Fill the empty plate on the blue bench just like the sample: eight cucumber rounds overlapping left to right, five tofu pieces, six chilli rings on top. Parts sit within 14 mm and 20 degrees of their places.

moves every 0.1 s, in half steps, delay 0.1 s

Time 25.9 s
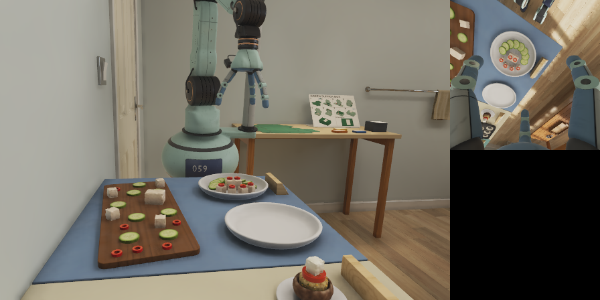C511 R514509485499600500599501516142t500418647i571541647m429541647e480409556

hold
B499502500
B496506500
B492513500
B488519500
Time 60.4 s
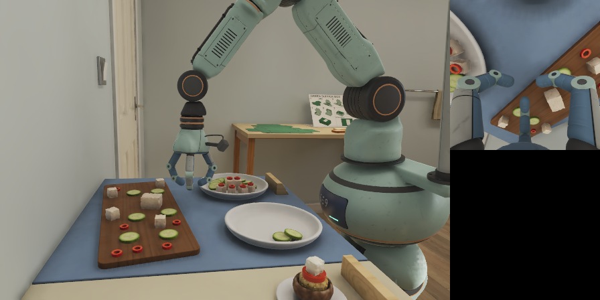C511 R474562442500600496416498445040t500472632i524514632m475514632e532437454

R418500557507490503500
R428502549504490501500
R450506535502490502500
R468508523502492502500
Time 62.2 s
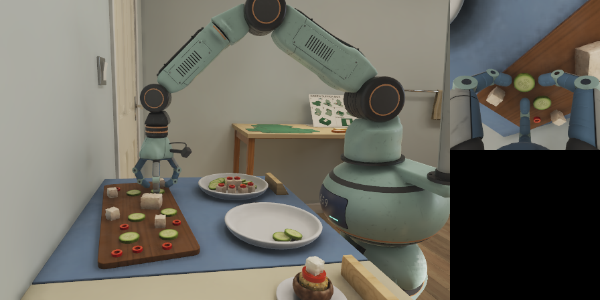C511 R454571456500600500423500436048t500468632i528516633m472516632e520452458

R500512500
R500508500
R500506502
hold
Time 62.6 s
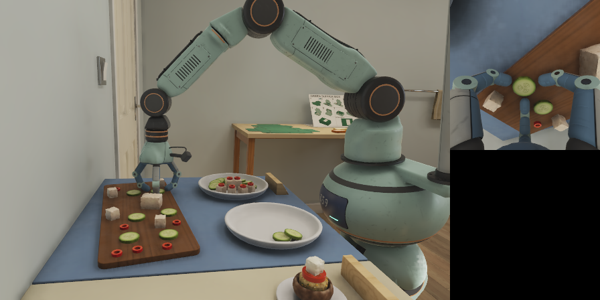C511 R454573456500600500423500436048t500468632i528516632m472516632e520453458

Rt500500501i500500501
Rm500500501
Rt500504501i495498501m504498501
R500506500
hold
Rt500506500i496498500m504498500
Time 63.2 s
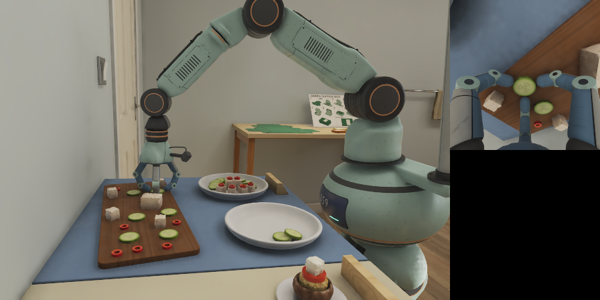C511 R454573456500600500423500436041t500472632i524514632m475514632e520453458

Ri496497500m504498500
Rm504498500
Rt500498500i500500501m500500501
Rt500500499i498498499m502498499
R502504500t500501499i496498498m504498498
R502498500
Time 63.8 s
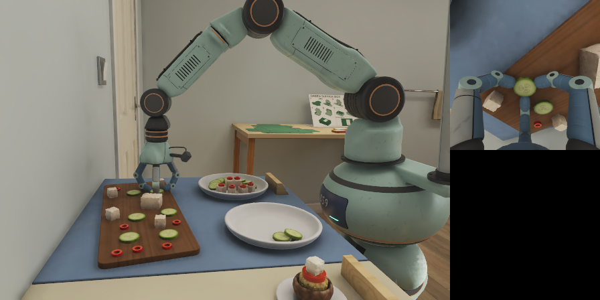C511 R454573456500600500423500436034t500474632i522512632m478512632e520453458

R502486500t500503500
R504468499
R513456493t500503499m503498499
R536456478i497498499
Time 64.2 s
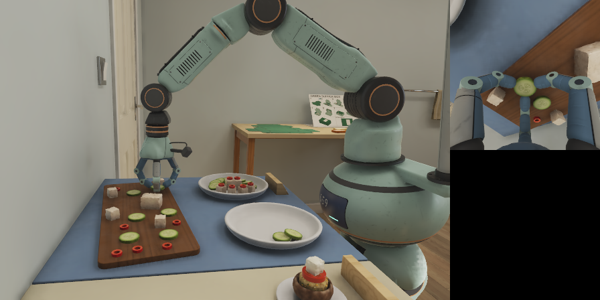C511 R454568455500600500423500436033t500475632i521512632m479512632e521450458

R558462464498498500500
R576478452
R585492446498498498500m504498498
R590500443498498498500
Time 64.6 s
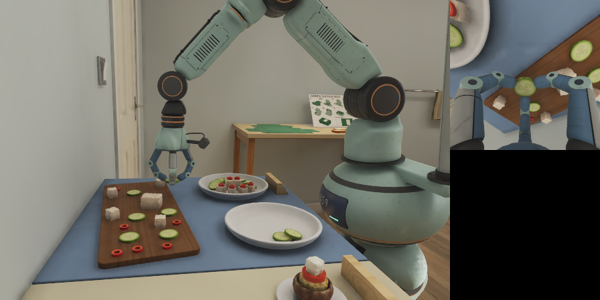C511 R468562447499600499423499436033t500476632i521512632m479512632e530440455

R591500445
R589500445496498499500
R587500446
R589502445496498499500
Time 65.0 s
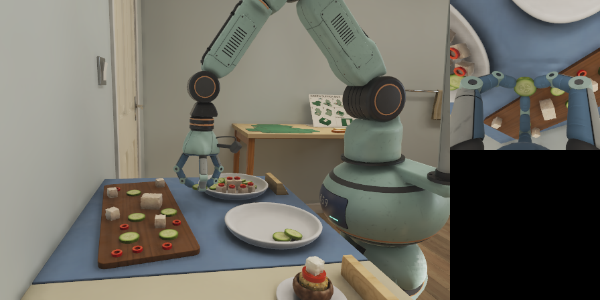C511 R489562433499600497424497435033t500476632i521512632m479512632e541430448

R591502445
R591502445498498498500
R587500446498498498500
R589500443496498499500
